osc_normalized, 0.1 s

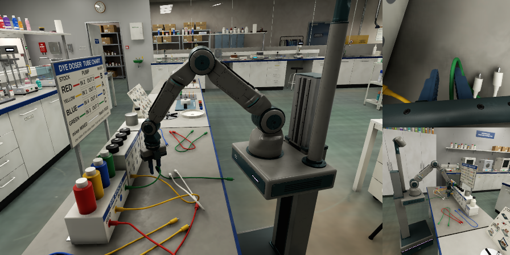R 559 -107 40, 0 0 -100, -94 -35 0, 24. Base. Camera 581 835 599, -20 -91 -35, -97 22 -3

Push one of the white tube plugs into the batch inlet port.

[0.001, 0.000, 0.017, 0.000, 0.000, 0.000, 0.49, 0.000, 0.000, 0.000]
